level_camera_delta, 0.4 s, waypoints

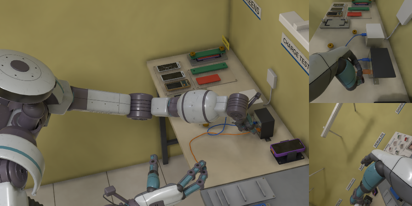R -3 981 944, 33 -8 94, 94 -5 -34, 119, tips 21 -14 152, 30 130 154, 6 130 155. L 329 1447 1559, 53 84 -11, 45 -39 -80, 0, tips 25 -49 133, 28 -65 136, 8 -56 78. Base. Camera 1483, -4 63 78, 100 7 0

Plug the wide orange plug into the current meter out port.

R500500500 L498500499505500502500t501486492i503514490m500500502 B500500500
